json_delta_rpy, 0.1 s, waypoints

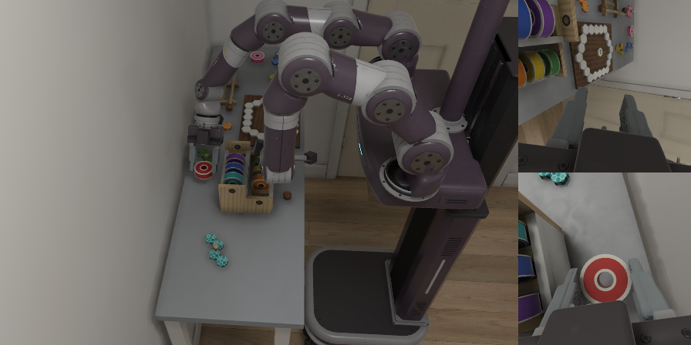R 566 -29 78, 7 55 -83, 100 -9 2, 54. L 374 2 228, 10 -87 -48, -24 -49 84, 40. Base. Camera 351 891 1106, 4 -66 -75, -100 -6 0

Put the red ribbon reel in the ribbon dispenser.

{"right": {"position": {"x": -9.5, "y": -1.0, "z": 30.1}, "rotation": {"roll": 3.2, "pitch": -0.7, "yaw": -1.2}, "grip": 0.47}, "left": {"position": {"x": 0.3, "y": 0.3, "z": -0.1}, "rotation": {"roll": 0.1, "pitch": -0.2, "yaw": 0.0}}, "base": {"forward": 0.2, "left": 0.7, "turn_left": 0.0}}
